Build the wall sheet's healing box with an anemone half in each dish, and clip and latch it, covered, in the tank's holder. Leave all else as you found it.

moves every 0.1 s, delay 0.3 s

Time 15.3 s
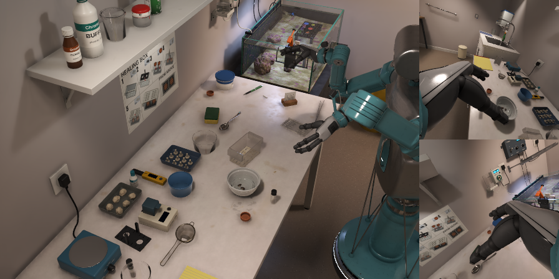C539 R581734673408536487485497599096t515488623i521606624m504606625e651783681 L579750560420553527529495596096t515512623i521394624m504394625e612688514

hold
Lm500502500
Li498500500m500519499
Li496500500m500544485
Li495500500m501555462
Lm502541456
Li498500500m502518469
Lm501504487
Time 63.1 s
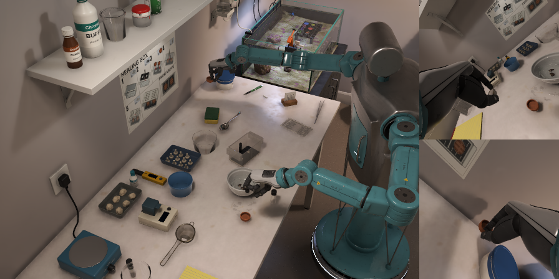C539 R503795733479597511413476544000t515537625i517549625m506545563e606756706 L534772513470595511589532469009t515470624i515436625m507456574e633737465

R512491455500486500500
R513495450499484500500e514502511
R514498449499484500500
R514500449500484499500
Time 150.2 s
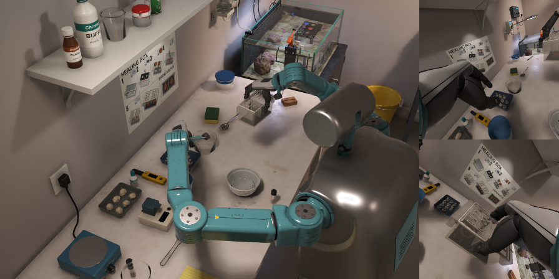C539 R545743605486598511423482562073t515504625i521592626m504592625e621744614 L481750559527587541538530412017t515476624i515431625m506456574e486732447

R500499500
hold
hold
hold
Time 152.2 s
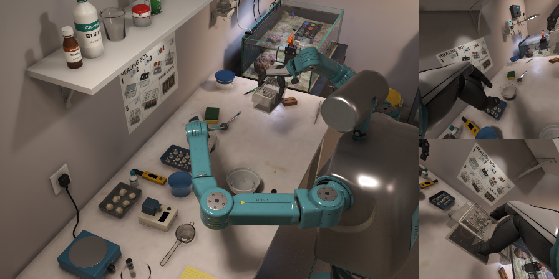C539 R560739621486599510420483557073t514504625i521592626m504592625e637736637 L496750574525587543542530415017t515476624i515431625m506456574e507732463

Rt502534496 B496449512
B496446512
B496444513
B496442514
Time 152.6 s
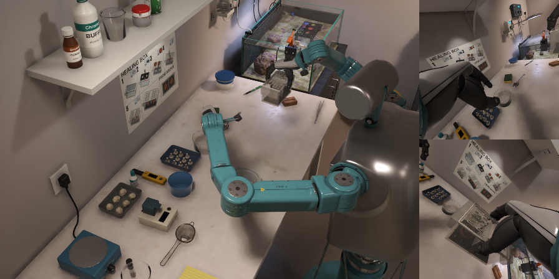C539 R570739635486599509418483554073t514504625i521592626m504592625e646736654 L508750585524587544546530416017t515476624i515431625m506456574e522732475

B495439515
B495437515
B495435515
Rt503534496m500487499 B495434515
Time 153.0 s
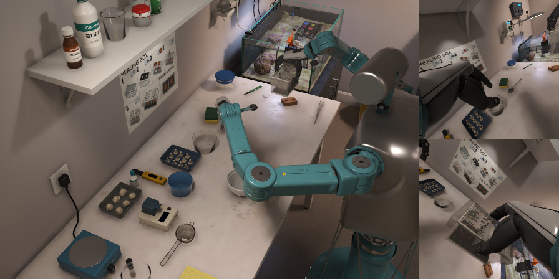C539 R581739652485599509415483551073t514504625i521592626m504592625e656736674 L521751600522587545549530418017t515476624i515431625m506456574e540732490

B495432516
B496431517
B495430517
B495429517
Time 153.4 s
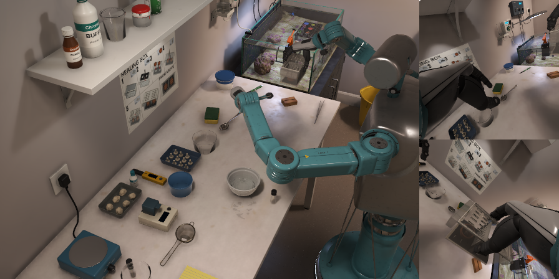C539 R593739672485599508413483546073t515504625i521592626m504592625e666736698 L535751617520587546553530421017t515476624i515431625m506456574e560732509

B495428517
B495427517
B495427517
B495427517
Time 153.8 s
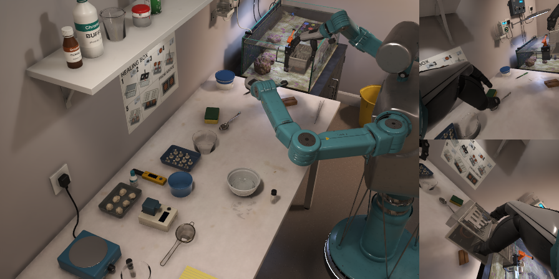C539 R604739695484599507411483542073t515504625i521592626m504592625e676736725 L549750637517587547557530424017t515476624i515431625m506456574e579732529

B494427517
B494427517
B495427518
B495428518
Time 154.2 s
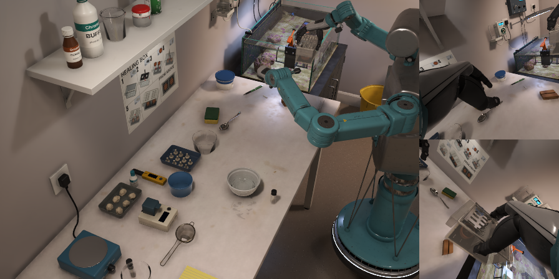C539 R614739719484599506409483537073t515504625i521592626m504592625e685736752 L563751658514587548561530427017t515476624i515431625m506456574e599732552

B495429517
B495430516
B495431516
B495432516
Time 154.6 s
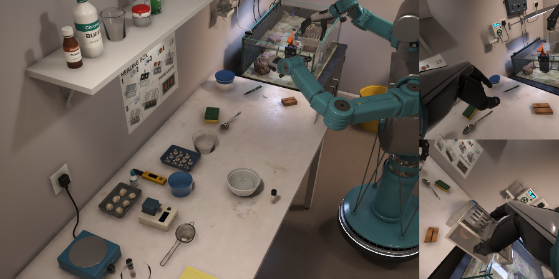C539 R623739742484599505407483532073t515504625i521592626m504592625e692736780 L575751679512587548565530430017t515476624i515431625m506456574e617732575

B495433516
B495435515
B496437515
B496440514
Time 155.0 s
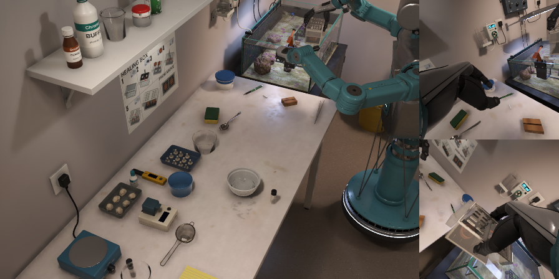C539 R629739763484599504405483528073t515504625i521592626m504592625e696736800 L584751697510587549568530433017t515476624i515431625m506456574e629732592

B496442514
B496444513
B496446513
B496449512
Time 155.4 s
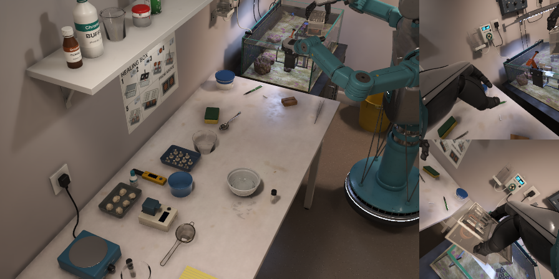C539 R635739784483599504404483523073t515504625i521592626m504592625e700736824 L593751716507587549571530436017t515476624i515431625m506456574e643732614

B496452511
B496455511
B497458510
B497461509
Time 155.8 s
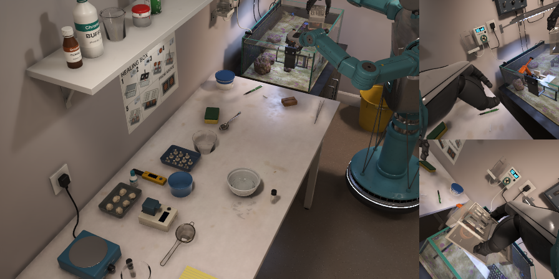C539 R639739802483599503403483519073t515504625i521592626m504592625e702736846 L600751733505587549574530439017t515476624i515431625m506456574e653732633

B497465508
B497468508
B498471507
B498474506
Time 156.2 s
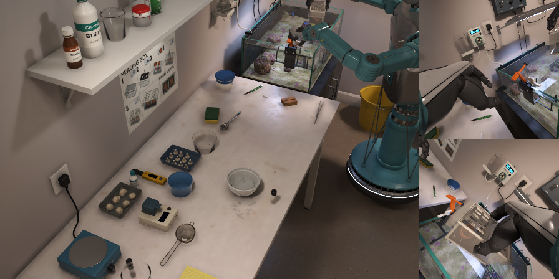C539 R642739816483599502403483516073t515504625i521592626m504592625e703736862 L605751746504587549576530442017t515476624i515431625m506456574e662732649

B498478505
B498482504
B499486504
B499489503
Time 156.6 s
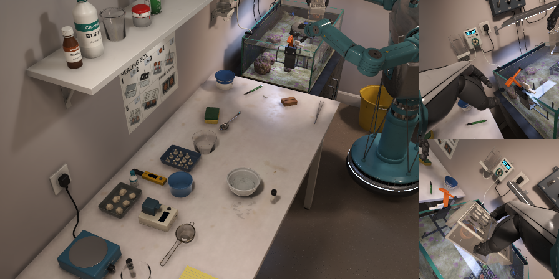C539 R643739827483599502403483514073t515504625i521592626m504592625e704736876 L608751756503587550577530443017t515476624i515431625m506456574e668732661

B500493502
B500497500
hold
hold
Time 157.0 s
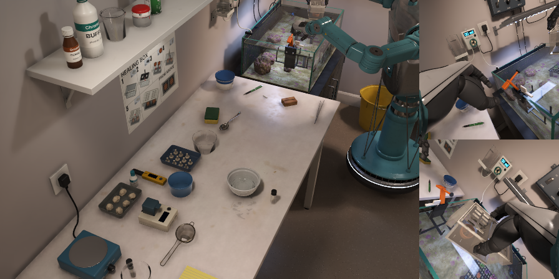C539 R644739831483599502402483513073t515504625i521592626m504592625e704736880 L609751759502587550577530444017t515476624i515431625m506456574e670732665

hold
hold
R501499497500495500500
R502499493500490500500
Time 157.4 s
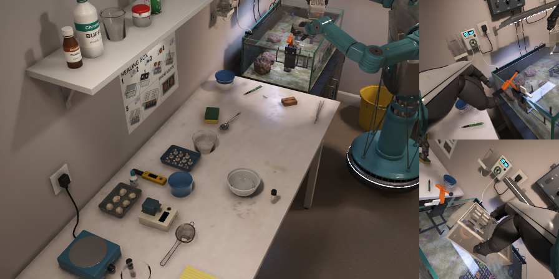C539 R644739831483599502402483513073t515504625i521592626m504592625e704736881 L609750759502587550577530444017t515476624i515431625m506456574e670732666

R502500490500486500500
R502500488500483500500
R502499487500482500500
R502499488499482500500
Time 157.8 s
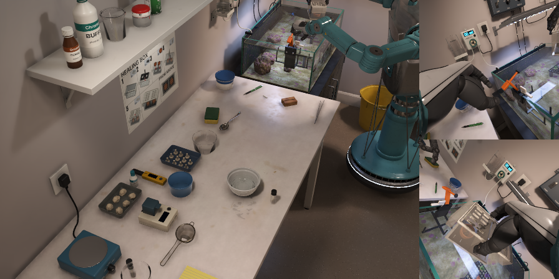C539 R645739828483599500401483501073t515504625i521592626m504592625e705737881 L609750759502587550577530444017t515476624i515431625m506456574e670732666

R502499488499482500500
R502499488500483500500
R502499487500483500500
R502500487500482500500
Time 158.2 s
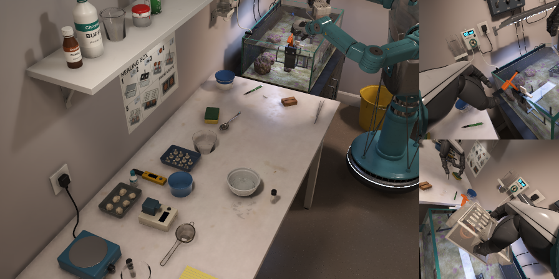C539 R645739823484599495405483474073t515504625i521592626m504592625e706739882 L609751759502587550577530444017t515476624i515431625m506456574e670732666

R502500487500482500500
R502499487499482500500
R502499487499482500500
R502500488500482500500
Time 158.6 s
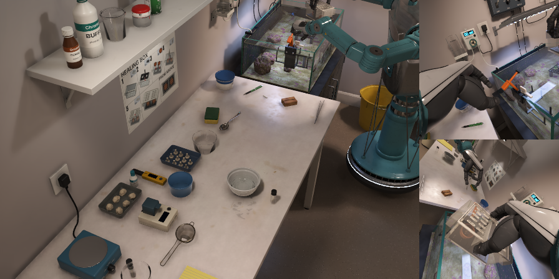C539 R646739817485599491415483450073t515504625i521592626m504592625e705741880 L609751759502587550577530444017t515476624i515431625m506456574e670732666

R502499487500482500500
R502499487500482500500
R502499487500483500500
R502500488500483500500
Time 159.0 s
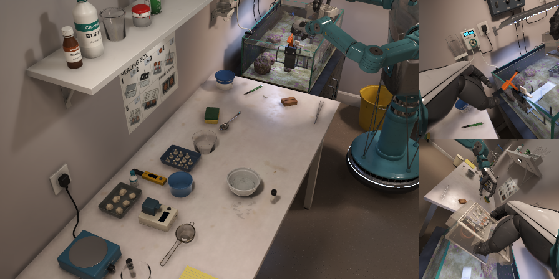C539 R647739812488598488429483431073t515504625i521592626m504592625e703742878 L609751759502587550577530444017t515476624i515431625m506456574e670732666

R501500491500487500500
R501499494500491500500
R501499497
hold
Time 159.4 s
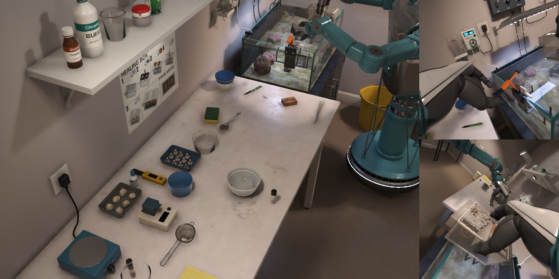C539 R648739806492598485450483415073t515504625i521592626m504592625e698743873 L609751759502587550577530444017t515476624i515431625m506456574e670732666

hold
hold
hold
R490506505 L501500504
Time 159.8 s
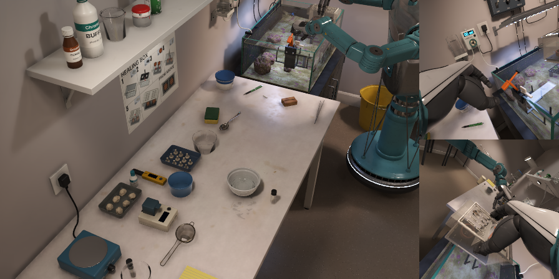C539 R648738805492598484454483413073t515504625i521592626m504592625e697743873 L609750759502587550577530444017t515476624i515431625m506456574e670732666

R480512510500499500500 L502501509
R472517514 L502501510500499500500
R468519517501500500500 L502500507
R466521518
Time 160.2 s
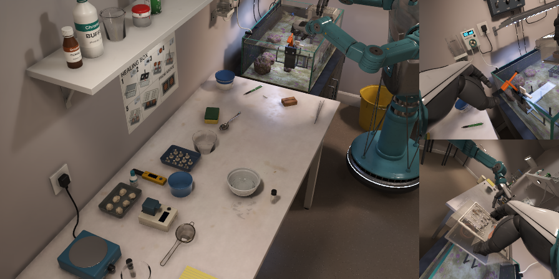C539 R645740807492598484454483413073t516504625i521592626m504592625e697744872 L610750760502587550577530444017t515476624i515431625m506456574e670732666

R466522517501499501500 L501500501
R468522513
R472522508498500502500
R480523499495500503500e500512496
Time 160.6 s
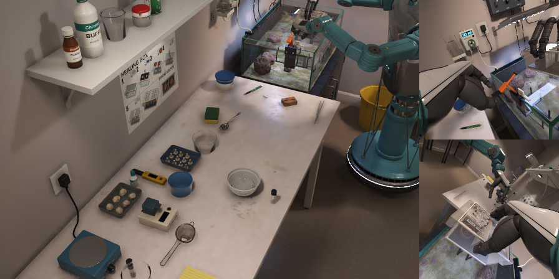C539 R631749814493599485454484413073t516504625i521592626m504592625e695746870 L610751763502587550578530445017t515476624i515431625m506456574e669732667

R487525492493500505500e504518498
R491525488492500505500e506522498
R494524488492500504500
R495523489493500503500
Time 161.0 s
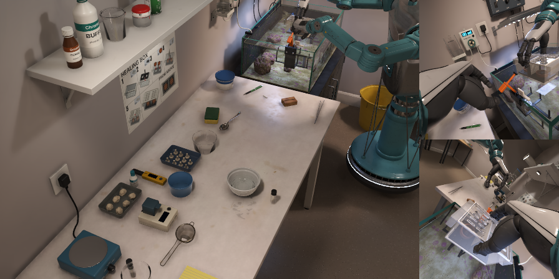C539 R621759816490598480456478413073t516504625i521592626m504592625e693749866 L610751763502587550578530445017t515476624i515431625m506456574e669732667

R495521491495501503500
R496519492
R497516493499500501500
R498515496
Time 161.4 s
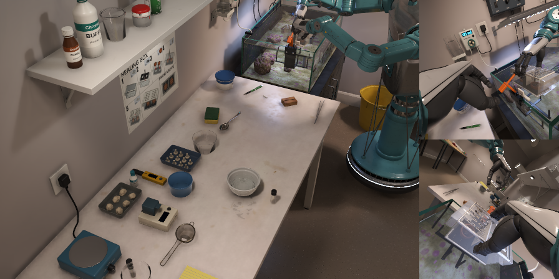C539 R617771810484594469457466416073t516504625i521592626m504592625e696760865 L610751763502587550578530445017t515476624i515431625m506456574e669732667

R500515498
R500515499
R500514499
R500514499
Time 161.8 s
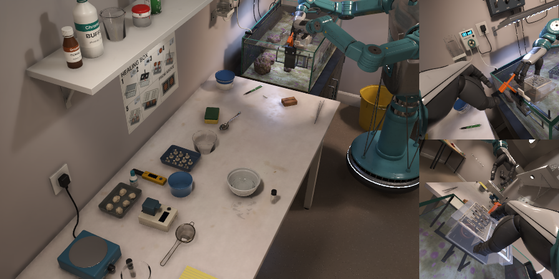C539 R616778808483593469457464417073t516504625i521592626m504592625e697764863 L610751763502587550578530445017t515476624i515431625m506456574e669732667

R500514499
R499514499
R499515499t501534496m500487499
R500515499t502535495i499480500
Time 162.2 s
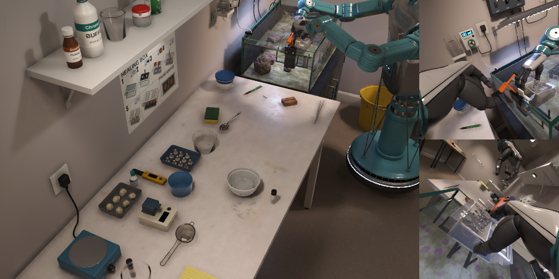C539 R616784808483593469458464417073t516504625i521592626m504592625e698767862 L610751763502587550578530445017t515476624i515431625m506456574e669732667

R500514499
R500511499
R499507499
hold
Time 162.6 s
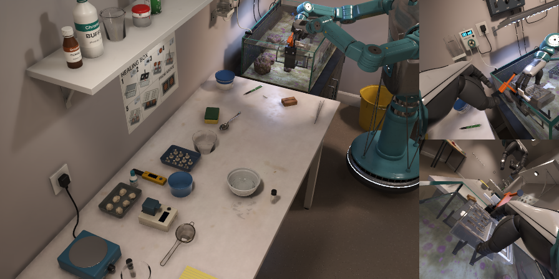C539 R616790807483593469458464417073t516504625i521591626m504591625e698769861 L610751763502587550578530445017t515476624i515431625m506456574e669732667

R500501500
hold
hold
hold
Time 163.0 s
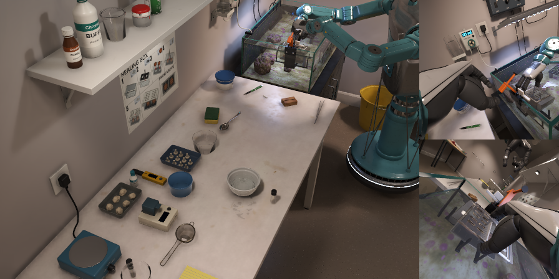C539 R616792807483593469457464417073t516504625i521591626m504591625e699770860 L610751763502587550578530445017t515476624i515431625m506456574e669732667

hold
hold
hold
L500500499
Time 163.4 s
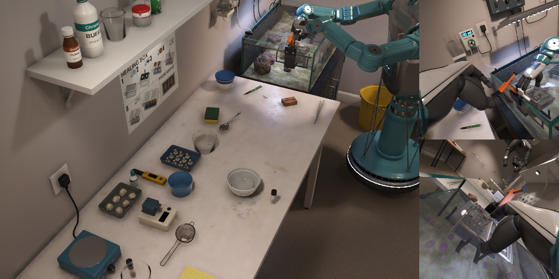C539 R616792807483593469457464417072t516504625i521591626m504591625e699770860 L610751763502587550578530445017t515476624i515431625m506456574e669732667

hold
L500500500
hold
hold
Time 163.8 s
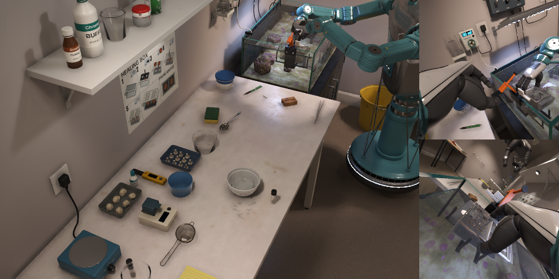C539 R616792807483593469457464417072t516504625i521591626m504591625e699770861 L610751763502587550578530445017t515476624i515431625m506456574e669732667

R501500502t501526498i500486500m500491499
R502500504t500506501i500498500m501500500
R502500504t499493500i500506500m500506500
Rt499490499i500506499m500506500
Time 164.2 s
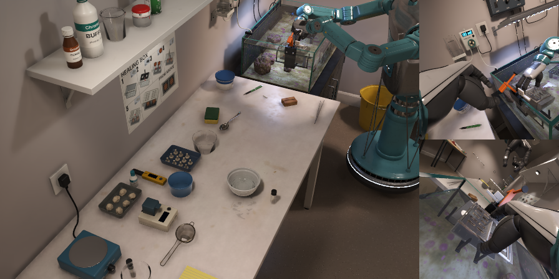C539 R616792807483593469458464417073t516504625i521592626m504592625e699770861 L610751763502587550578530445017t515476624i515431625m506456574e669732667

R501501502t499489499m500505500
Rt500495499i501502500m500502500
Rt501500500
R500499500i500499500
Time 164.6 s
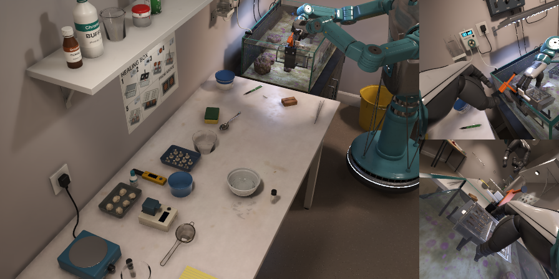C539 R616792808483593469457464417088t515495625i521599625m504598625e699770861 L610751763502587550578530445017t515476624i515431625m506456574e669732667

R500495501t500501500
R501490503
R502485504
R503481505
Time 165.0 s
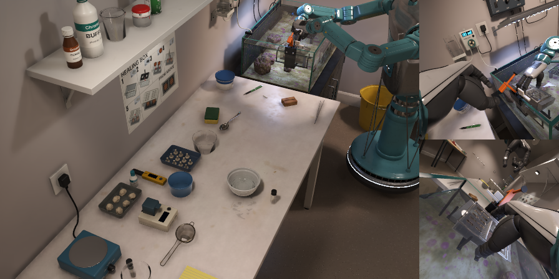C539 R616792808483593469457465417088t515495625i521598625m504599625e699770861 L610751763502587550578530445017t515476624i515431625m506456574e669732667

R505477511
R509474518e505487516
R512472523
R513470526
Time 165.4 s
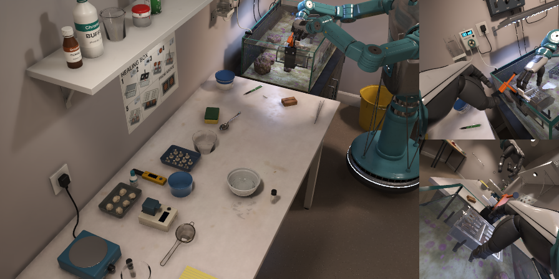C539 R618784811483593469457464417088t515495624i521598625m504599625e699767864 L610751763502587550578530445017t515476624i515431625m506456574e669732667

R514470527
R514470528
R514470528
R513471527
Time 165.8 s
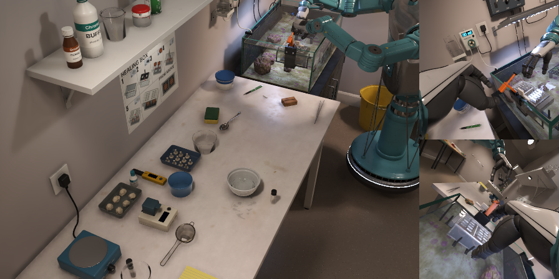C539 R624771822483593469457464417088t515495624i521598625m504599625e703762872 L610751763502587550578530445017t515476624i515431625m506456574e669732667

R509477521
R506486513
R503493506
hold
